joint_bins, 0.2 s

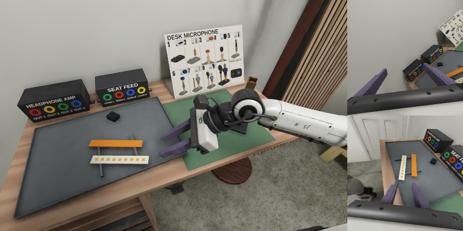R joints 49 55 -61 122 -99 51 -19, 418 -52 79, 20 70 -68, 96 -27 1, 46. L joints -12 54 58 141 -106 73 -10, 431 389 350, 95 -14 -28, -25 -88 -40, 128. Torso joints 386. Base. Head -13 46. Camera 149 -18 494, 68 -16 -72, -22 -97 0

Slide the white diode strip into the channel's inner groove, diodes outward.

135 104 120 120 113 141 142 92 128 128 128 128 128 128 128 255 128 128 128 128 128 128
